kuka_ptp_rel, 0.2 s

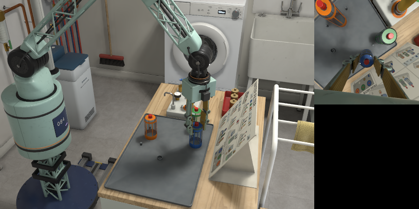R joints 1 43 98 0 39 -135, 840 -9 108, 0 -1 -100, 71 71 0, 57. Torso joints 148. Base. Camera 1035 -1215 1035, -25 79 -55, 96 29 -2

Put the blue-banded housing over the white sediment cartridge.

PTP_REL {A1 -0.04, A2 -0.77, A3 -0.18, A4 -0.01, A5 0.92, A6 0.05}
GRIP(48.2)
